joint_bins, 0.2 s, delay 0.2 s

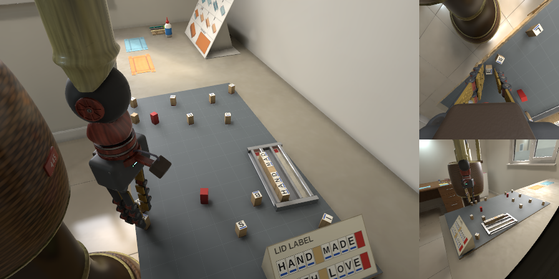R joints 14 20 59 104 -3 -3 -157, 353 -77 68, 0 0 -100, 55 84 0, 28. Torso joints 416. Camera 443 -407 522, 14 75 -65, 98 -20 -2

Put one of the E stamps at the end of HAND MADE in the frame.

128 129 129 126 129 127 127 26 128
